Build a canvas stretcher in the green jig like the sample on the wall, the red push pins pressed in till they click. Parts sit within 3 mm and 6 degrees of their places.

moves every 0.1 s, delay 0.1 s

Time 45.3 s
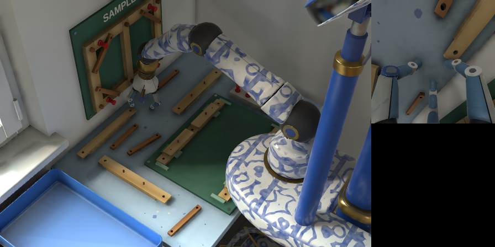C546 R462832598489599509420486559052t500466646i530517647m471517647e513720545

R492499489
R491499487
R491500487
R491500488
R491499488
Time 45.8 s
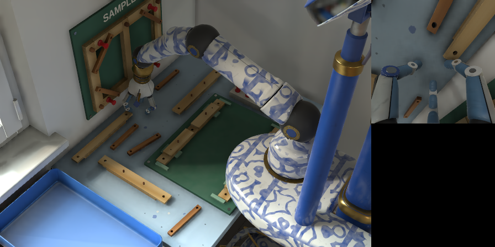C546 R457832592489599509420486559052t500466646i529517647m471517647e510720540

R495493493
R501488497
R509488489
R513488475499499499500
R506490458
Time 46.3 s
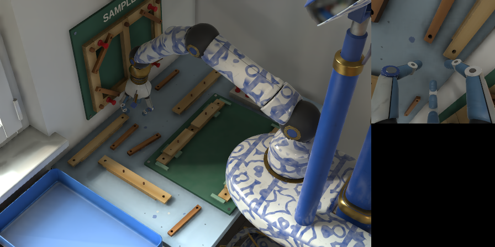C546 R457828587489599509420486559052t500466646i529517647m471517647e511715538

R495494447
R480497445499500499500
R466498450499500498500
R454500459
R448500468499500499500
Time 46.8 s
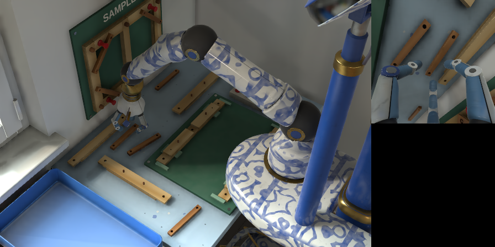C546 R450825561491599508420488558052t500466646i529517647m471517647e507708522

R450501476
R456502484499500500500
R466504493
R477505499
R488503501
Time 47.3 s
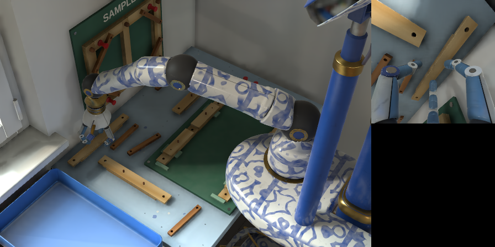C546 R425826549493600507419490558052t500466646i529517647m471517647e496727516

R497501501
hold
hold
R496506503
R492512505
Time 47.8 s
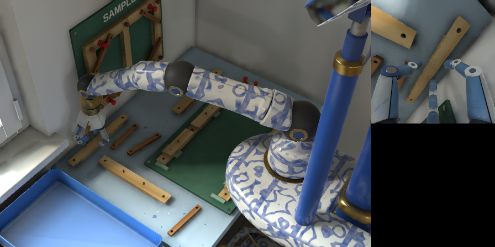C546 R422827550492599506419490558052t500466646i529517647m471517647e495733517

R494513505
R498510502
R499508501
R499507501t500502500i497498500m502498500
Rt500505500i495497500m504497500
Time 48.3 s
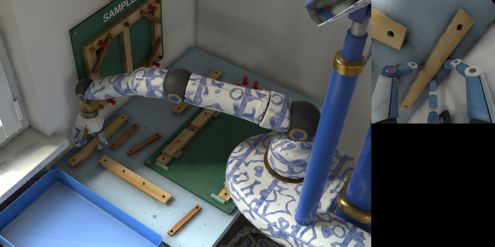C546 R419833551492599506419490558052t500466646i529517647m471517647e494739519

hold
Rt500505500i495497500m505498500
Rt500504500i495497500m505498500
Rt500505500i495497500m505498500
R500500500t500499500i495497500m504497500
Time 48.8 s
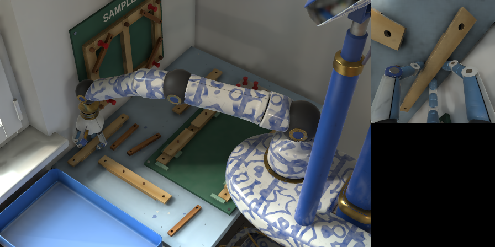C546 R419834551492599506419490558039t500472647i523514647m477514647e494740519

Rt500499500i494496499m500499500
Ri494496499
Rt500508498i493495497m508495497
Rt500520492i480487488m523486487
Rt500531485i469480477m534479476
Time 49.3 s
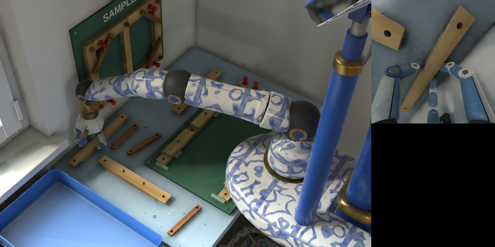C546 R419834551492599506419490558032t500472647i517512647m480513646e494740519

Rt500533481i470479474m531479475
Rt500536480i480479482m518480484
Rt500533482i478480479m521481481
hold
hold
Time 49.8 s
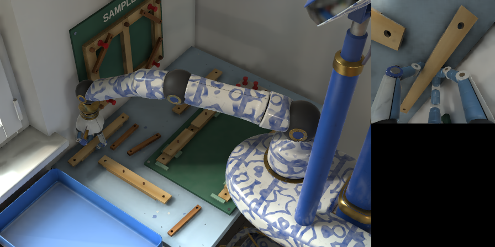C546 R419834551492599506419490558018t500473646i505511642m495511641e494740519

R500494500
R502487499
R509481495
R520478492500501500500
R534477494500502500500e513446486
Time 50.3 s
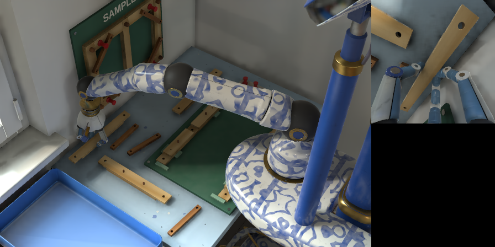C546 R423827549491599507420489559018t500473646i505511642m495511641e496728516

R546478498500504499500e518445488
R553485505499510497500
R557492511498517496500
R558498515496521496500
R556501516496524496500
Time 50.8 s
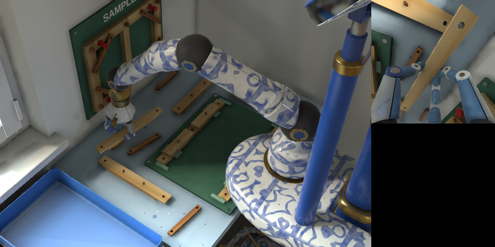C546 R453820553496600505436493576018t500473646i505511642m495511641e507704515

R553502515496525496500
R551502513495526496500
R547502511495526496500
R544502508495526497500
R543502505494526498500
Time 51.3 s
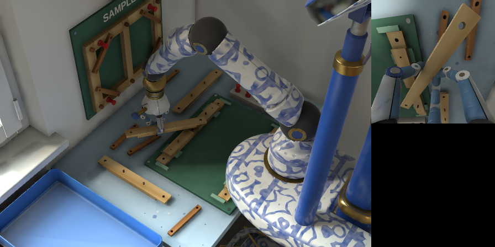C546 R480821558501600497480503598018t500473646i505511642m495511641e514696520

R541501504494526499500
R541502503495525499500
R542502501495525499500
R543502499494526500500
R545502497495525501500
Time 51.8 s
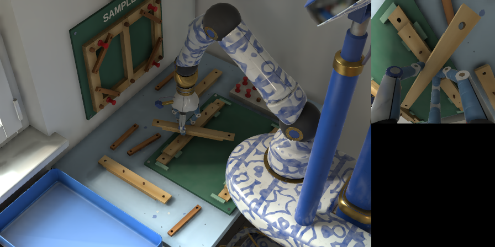C546 R504822559497599487529514595018t500473646i505511642m495511641e524691527

R545503494496522501500
R543504491496519501500
R533505490497514501500
R523505489498509500500
R511503493499504500500
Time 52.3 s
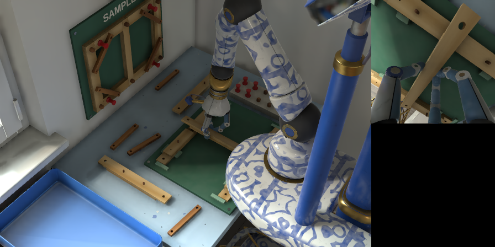C546 R523824554490598483556519580018t500473646i505511642m495511641e534687534

hold
hold
R500500500
hold
R500505501499500498500
R500509501499500496500
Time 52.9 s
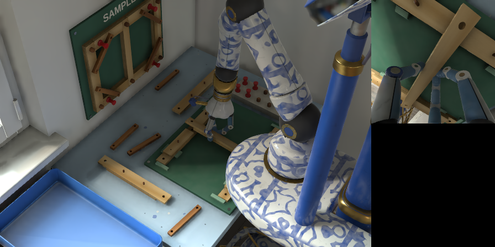C546 R524825553490598483558520579018t500473646i505511642m495511641e535688536

R500509501
R500507500
R501503499
R502501498
R502503498499500499500
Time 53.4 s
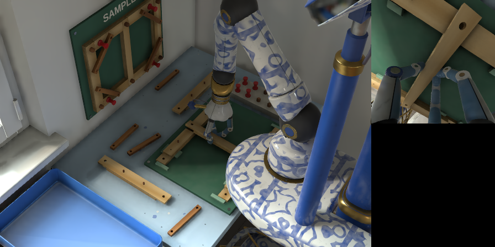C546 R525829553493598482559519579018t500473646i505511642m495511641e533690537

R501504499498500497500
R501504501t500532483
R501504502
R501504502502500499500
R500504501504500497500
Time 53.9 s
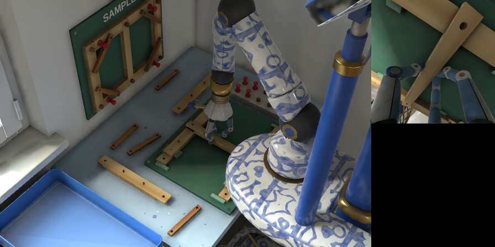C546 R525829553495598480559519578018t500473646i505511642m495511641e531691537

R499502499507500494500
R499503498510500493500
R499505498508499495500
R499507499504500497500
R499506499502500498500
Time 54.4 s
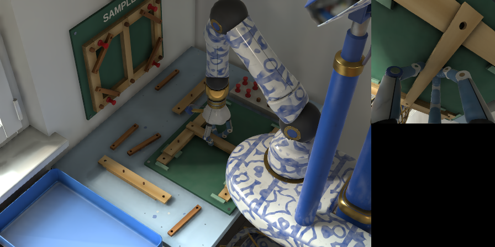C546 R525830553503600492560504580018t500474646i505511641m495511641e525691530

hold
R500505500
hold
hold
R500502500
R500498500
